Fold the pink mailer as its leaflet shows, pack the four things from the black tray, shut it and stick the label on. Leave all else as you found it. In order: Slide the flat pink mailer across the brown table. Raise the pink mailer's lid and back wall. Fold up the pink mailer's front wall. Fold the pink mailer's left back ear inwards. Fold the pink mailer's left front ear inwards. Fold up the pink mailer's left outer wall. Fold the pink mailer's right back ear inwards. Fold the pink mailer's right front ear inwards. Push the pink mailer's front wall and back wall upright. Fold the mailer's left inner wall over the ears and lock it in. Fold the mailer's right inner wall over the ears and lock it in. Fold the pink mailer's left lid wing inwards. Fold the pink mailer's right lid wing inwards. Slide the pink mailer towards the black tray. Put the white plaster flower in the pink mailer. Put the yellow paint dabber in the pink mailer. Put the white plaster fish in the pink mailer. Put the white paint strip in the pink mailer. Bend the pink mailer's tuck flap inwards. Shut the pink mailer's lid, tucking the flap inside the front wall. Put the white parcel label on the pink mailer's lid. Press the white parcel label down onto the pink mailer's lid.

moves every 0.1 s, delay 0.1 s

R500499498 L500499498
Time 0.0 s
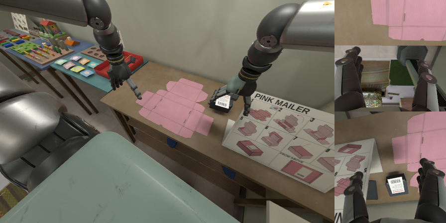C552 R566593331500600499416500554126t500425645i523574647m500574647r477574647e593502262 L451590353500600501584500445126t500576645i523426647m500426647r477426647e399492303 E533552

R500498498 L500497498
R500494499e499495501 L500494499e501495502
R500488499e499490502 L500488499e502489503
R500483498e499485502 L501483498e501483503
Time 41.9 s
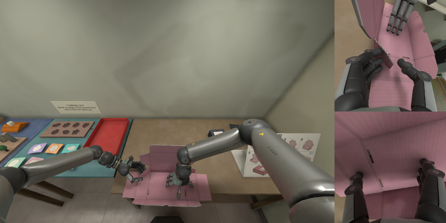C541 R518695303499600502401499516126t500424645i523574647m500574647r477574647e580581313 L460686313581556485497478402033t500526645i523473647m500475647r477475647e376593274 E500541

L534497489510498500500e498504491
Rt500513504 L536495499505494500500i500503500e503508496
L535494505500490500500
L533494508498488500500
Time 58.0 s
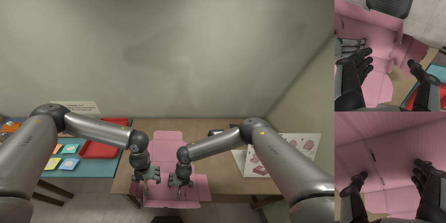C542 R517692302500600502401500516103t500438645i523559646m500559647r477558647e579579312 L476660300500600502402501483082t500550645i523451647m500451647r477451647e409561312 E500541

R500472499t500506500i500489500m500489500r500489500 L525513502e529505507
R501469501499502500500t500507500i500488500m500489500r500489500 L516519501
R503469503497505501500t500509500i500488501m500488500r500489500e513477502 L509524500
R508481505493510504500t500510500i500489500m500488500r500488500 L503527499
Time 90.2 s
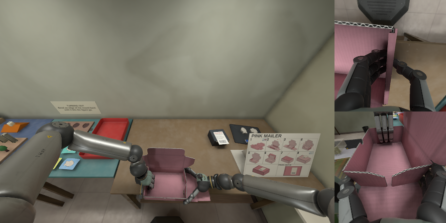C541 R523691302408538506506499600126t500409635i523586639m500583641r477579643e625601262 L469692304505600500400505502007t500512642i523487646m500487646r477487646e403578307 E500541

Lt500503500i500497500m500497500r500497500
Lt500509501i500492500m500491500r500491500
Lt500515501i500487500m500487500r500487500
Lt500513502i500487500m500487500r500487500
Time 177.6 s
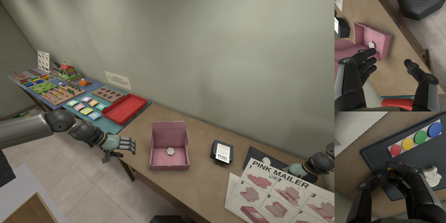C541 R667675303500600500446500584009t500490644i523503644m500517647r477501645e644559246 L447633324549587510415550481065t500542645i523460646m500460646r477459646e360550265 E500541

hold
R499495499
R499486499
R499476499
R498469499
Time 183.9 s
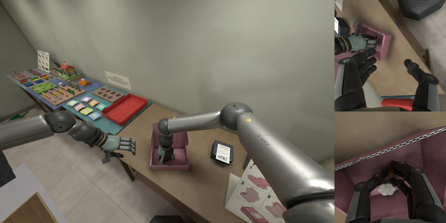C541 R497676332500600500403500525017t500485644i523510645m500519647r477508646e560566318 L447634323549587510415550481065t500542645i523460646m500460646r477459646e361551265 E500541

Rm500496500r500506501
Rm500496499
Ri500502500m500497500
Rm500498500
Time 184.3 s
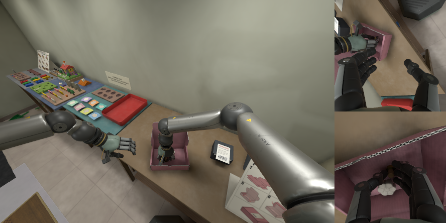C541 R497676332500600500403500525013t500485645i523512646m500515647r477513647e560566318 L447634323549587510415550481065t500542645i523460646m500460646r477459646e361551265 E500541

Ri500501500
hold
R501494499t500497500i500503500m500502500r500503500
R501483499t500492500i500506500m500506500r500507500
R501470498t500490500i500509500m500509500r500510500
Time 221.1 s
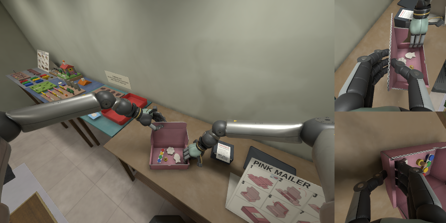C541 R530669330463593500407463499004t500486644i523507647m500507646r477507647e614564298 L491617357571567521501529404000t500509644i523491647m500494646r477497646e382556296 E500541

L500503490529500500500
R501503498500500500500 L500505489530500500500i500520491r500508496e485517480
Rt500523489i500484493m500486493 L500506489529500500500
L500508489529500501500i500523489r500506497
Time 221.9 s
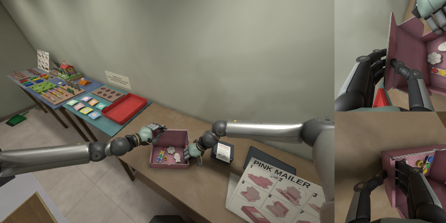C541 R530669330463593500407463499004t500486644i523508647m500507646r477507647e614564299 L491621349571527565501592460000t500508644i523489648m500493646r477497646e371576279 E500541

L500527496530499501500t500478488m500513494r500508496e518540499
L500527499530500502500t500479488i500520490r500511494
L499524502528500501500i500517492m500514494r500515493
L499521504524500501500
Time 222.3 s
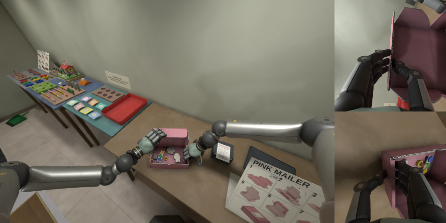C541 R530669330463593500407463499004t500486644i523508647m500507646r477507647e614565299 L491629348570497571501600504000t500508644i523494646m500493646r477491647e377593278 E500541

L499518504518500501500i500514494r500519492
L499511501505500501500
L499504497492500501500
L499498495480501501500i500512494r500521490
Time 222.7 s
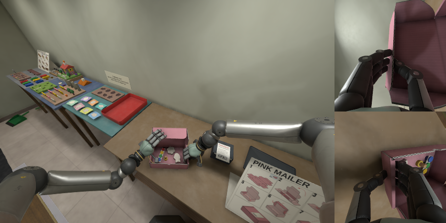C541 R530669330463593500407463499004t500486644i523508647m500507646r477507647e614565299 L491632349569485571500598521000t500508644i523495646m500493646r477490648e383601277 E500541

Rt500522489i500483491 L499493494472501500500e478469500
L499490495470501500500e478464502
L500488497469501501500
L500486499469501501500
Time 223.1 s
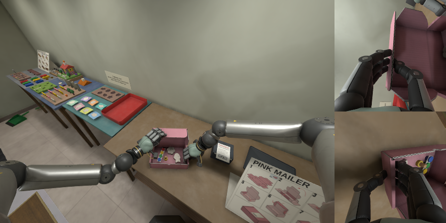C541 R530669330463593500407463499004t500485644i523508647m500507646r477507647e614564299 L491627348569514571501598480000t500508644i523495646m500493646r477491647e374587278 E500541

L500486500472501500500
L499491500482501500500
Lm500512494r500517492
hold
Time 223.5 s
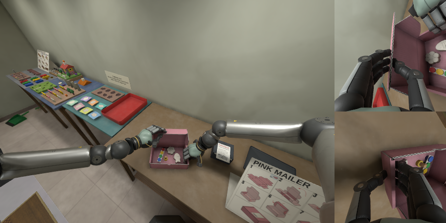C541 R530669330463593500407463499004t500485644i523508647m500507646r477507647e614564299 L491623348570532564501589455000t500508644i523494646m500494646r477493647e371577278 E500541

hold
Rt500512495i500491496m500493497r500493497 L500500499t500488494i500507497m500506497r500508496
R501502498t500501500i500499500m500499500r500499500 Lt500499500i500501500m500500501r500501500
R501501498t500499500i500501500m500501500r500501500 L500500498t500501500i500499500m500499500r500499500
L500500497
R501499498t500499499i500500499m500500499r500500499 L500500497501500500500t500500499i500499499m500500499r500500499
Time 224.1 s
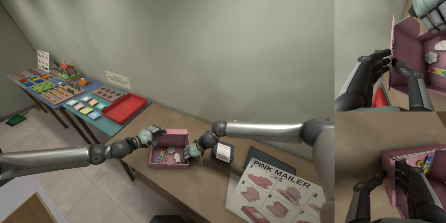C541 R530669330463593500407463499008t500484644i523510647m500510647r477509647e614564298 L491623347570532564501589455001t500510645i523492647m500492647r477491648e370577278 E500541

R501496498t500499500i500500499m500501500r500501500 Lt500501499m500499499r500500499
R502488499t500495500i500504499m500505499r500505499 L500499498t500505500i500495500m500495500r500495500
R503480499t500489500i500513499m500513499r500513499e504488498 Lt500510500i500490500m500490500r500490499
R503474497502499500500t500487501i500516500m500514500r500516500e507483496 L500500497t500512500i500487500m500488500r500488499
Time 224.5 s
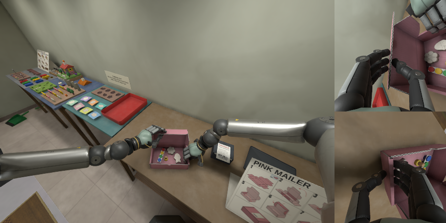C541 R531665329463593500407463499017t500479644i523515646m500515646r477514646e616562297 L491623347570531564501589455010t500514645i523488646m500487646r477487647e370577277 E500541

R501473495504499499500t500487500i500514500m500514500r500515500 L501500497501500500500t500512500i500488500m500489500r500489499
R491477488510496497500t500490500i500510500m500510500r500511500 L501499497t500512500i500489500m500489500r500489500
R480481482517493496500t500494500i500505500m500506500r500506500 Lt500512500i500489500m500489500r500489500
R470486476522491494500t500498500 L499499498t500508500
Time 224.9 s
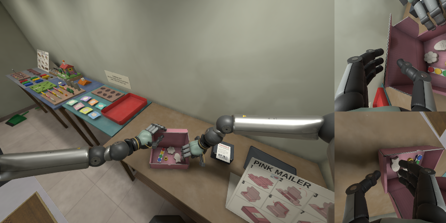C541 R528655326465593509406466490043t500467644i523529646m500528646r477528646e618556296 L491623346570531564501590456034t500526645i523475646m500475646r477475646e370577277 E500541

R465490472525490493500t500501500 L499499497501500500500r500496500
R464492471527490493500
R466494474526490494500 L500500498
R473504485521492496500e453516525
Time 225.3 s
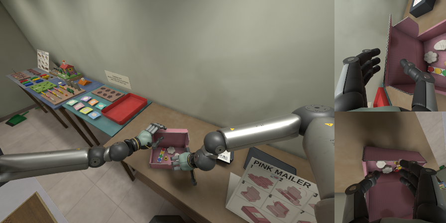C541 R514650315470587539407483467044t500467644i523530646m500529646r477530646e607558305 L491623346570531565501590457046t500532645i523469646m500469646r477469646e370577277 E500541

R481513495514494497500 L501500497
R492510499508497498500 L500499497501500500500
R499504499 L497499497
L484498496
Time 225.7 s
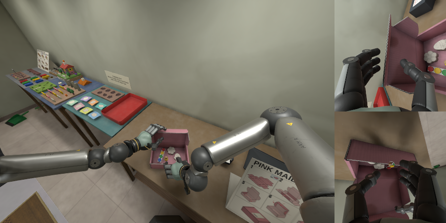C541 R507655313470580552410494458044t500467644i523530646m500529646r477530646e592566312 L490623345570530565501590457046t500533645i523469646m500469646r477469646e370578276 E500541

L470497496e484484480
L458497496499500500500
L453497497500501500500
L459497500503505502500
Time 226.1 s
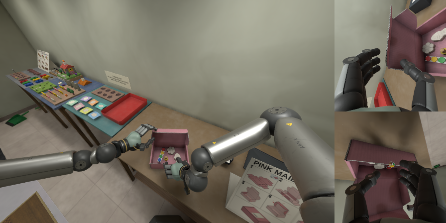C541 R507655313470580552410494458044t500467644i523530646m500529646r477530646e592566312 L475622344570530565501590457046t500533645i523469646m500469646r477469646e363572267 E500541

L471498504507510504500
R501499500 L483499509512516506500
L493500512516521507500
L498500513518523507500
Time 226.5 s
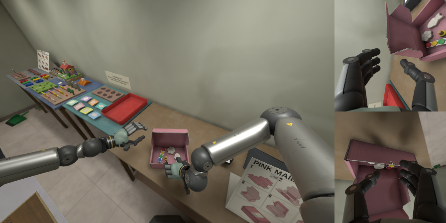C541 R507654314470580552410494458044t500467644i523530646m500529646r477530646e592566312 L464622346579527555487595471046t500533645i523469646m500469646r477469646e359566258 E500541

L499500514519523508500
L499499514519523508500
L499499513518523508500e513496530
L499499513518523508500e516493534
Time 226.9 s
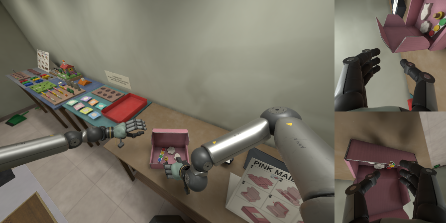C541 R507654313470580552410494458044t500467644i523530646m500529646r477530646e592566312 L463622352591525532472596506046t500533645i523469646m500469646r477469646e362567266 E500541

L499498514519524508500e519491536
L500499514518523508500
L500499512517521508500
L500498507511513505500
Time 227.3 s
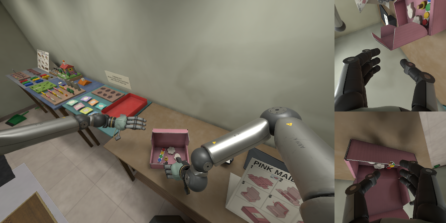C541 R507655313470580552410494458044t500467644i523530646m500529646r477530646e592566312 L463622358595531507469585542046t500533645i523469646m500469646r477469646e370563281 E500541

L501498502504505502500
L501499498
hold
hold
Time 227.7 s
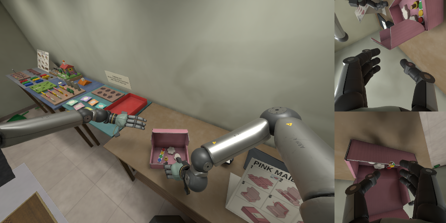C541 R507655313470580552410494458044t500467644i523530646m500529646r477530646e592566312 L462622359594534501470581550046t500533645i523469646m500469646r477469646e373560286 E500541

hold
L502500499
R502499499 L503500499
hold
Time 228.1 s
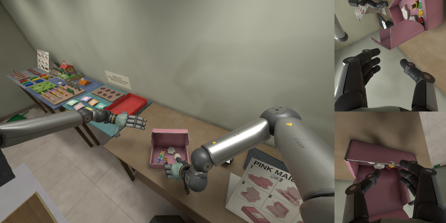C541 R507655313470580552410494458044t500467644i523530646m500529646r477530646e592566312 L463622359594534501470581550046t500533645i523469646m500469646r477469646e373560286 E500541

hold
hold
R501505501500501500500 L510500504496500500500
R502511504500502500500 L520501509493500501500
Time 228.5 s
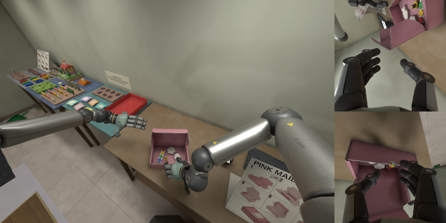C541 R508655314471580552409494458044t500467644i523530646m500529646r477530646e593566312 L464622360594534500470583548046t500533645i523469646m500469646r477469646e375561288 E500541

R502512505500503501500 L526501507494500501500
R502509503 L528501501496500500500
R501507500 L528500497498499500500
R500505498500500500500 L529499497498499500500
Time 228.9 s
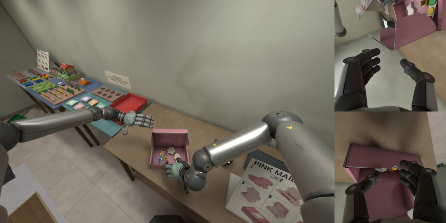C541 R508660315472580553408493461044t500467644i523530646m500529646r477530646e594569310 L476623362594534498470586542046t500533645i523469646m500469646r477469646e379563293 E500541

R500504499 L528500497498499500500
R500505499 L527500497499499500500
R500507499 L517500498
R500508498t500500501 L506500499e505499506
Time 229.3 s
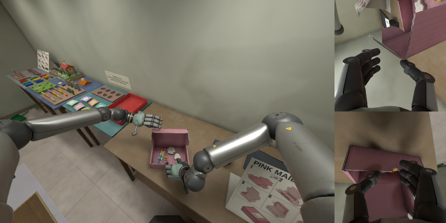C541 R508662316472580554408494461043t500469644i523530646m500529646r477530646e594570310 L486623361594534498469587540046t500533645i523469646m500469646r477469646e383565296 E500541

L500499500500500500500
Rt500499502
hold
Rt500498502
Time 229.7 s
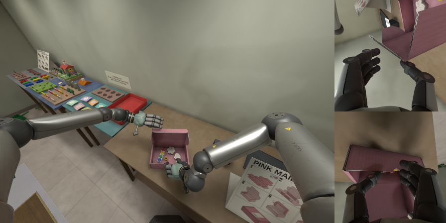C541 R508662316473579554408495461041t500470644i523530646m500529646r477530646e594570310 L486623362594534498469587540046t500533645i523469646m500469646r477469646e383564297 E500541

Rt500497502
Rt500497502
Rt500496503 L500499499
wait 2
L500499500
Rt500496502
hold
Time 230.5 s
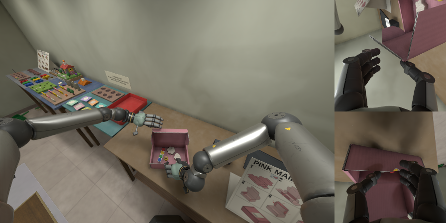C541 R508662316473579554408495461043t500469645i523530646m500529646r477530646e594570310 L486623362594534498469587540046t500533645i523469646m500469646r477469646e383564297 E500541

R499500499
R500500498t500500499e499496500
R500502498t500501499e499496502
R500502499
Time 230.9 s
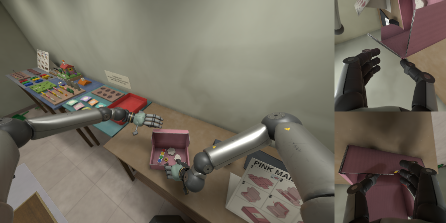C541 R508664315472580553408494461046t500465647i523530646m500529646r477530646e594570310 L486623361594534498469587540046t500533645i523469646m500469646r477469646e383564296 E500541

R500501499t500502499
Rt500502499
Rt500502499
Rt500502499
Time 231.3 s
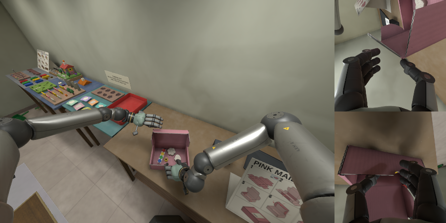C541 R508665315472580553408494461044t500467645i523530646m500529646r477530646e594570310 L486623361594534498469587540046t500533645i523469646m500469646r477469646e383564296 E500541

R500502498
R500504499
R500504499
hold
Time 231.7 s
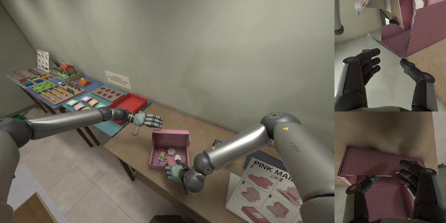C541 R508665316472580553408494461043t500469644i523530646m500529646r477530646e593570310 L486623361594534498469587540046t500533645i523469646m500469646r477469646e383564296 E500541

hold
R500505498
R500507498
hold
hold
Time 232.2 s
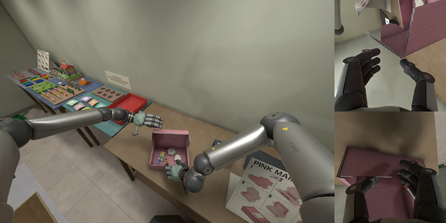C541 R508666316472580553408494461043t500469644i523530646m500530646r477529646e593570310 L486623361594534498469587540046t500533645i523469646m500469646r477469646e383564297 E500541

Rt500500501
Rr500502501
Rm500500501
R501505498
R501507498
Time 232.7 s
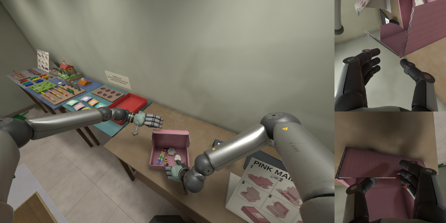C541 R508666316471580553408493461044t500468645i523530646m500530647r477529646e593570310 L486623361594534498469587540046t500533645i523469646m500469646r477469646e383564296 E500541

R501507498r500503501
hold
Rr500503502
R501506499
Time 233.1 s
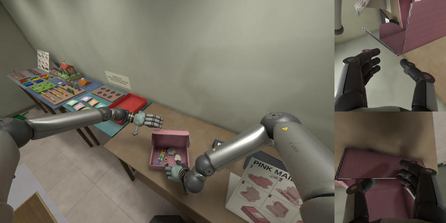C541 R508667316471579553408492461045t500468645i523530646m500531647r477529646e593570311 L486623362594534498469587540046t500533645i523469646m500469646r477469646e383564297 E500541

Rm500499500r500504502
hold
R501505499
R501501499
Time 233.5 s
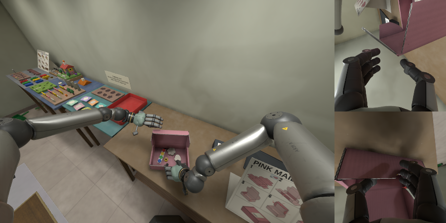C541 R507667316470579553408492461045t500468645i523530646m500530647r477529646e593570311 L486623362594534498469587540046t500533645i523469646m500469646r477469646e383564297 E500541

R501497499r500505501
R501491499t500501499m500499499r500505501
R500486498m500498499
R500484496500501499500r500501500
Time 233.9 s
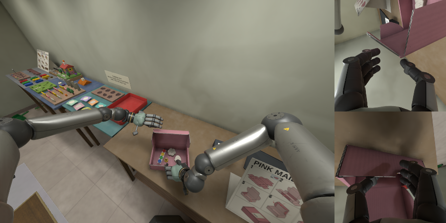C541 R508664315471580553408493461043t500469645i523530646m500530647r477533648e595570309 L486623361594534498469587539046t500533645i523469646m500469646r477469646e383564296 E500541

R500486494500502499500t500499500r500497499e491503503
R500488492500503500500
R499490492501503500500
hold
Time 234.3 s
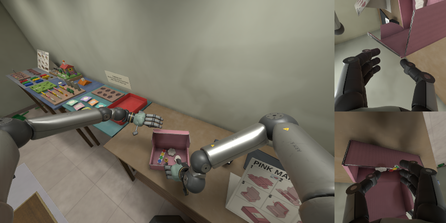C541 R508659313473580553407493463043t500469645i523530646m500530646r477531647e592571311 L486623361594534498469587540046t500533645i523469646m500469646r477469646e383564296 E500541

hold
hold
R499502497500501500500 L505499497497502501500
R498505495500502500500 L508499496495504501500
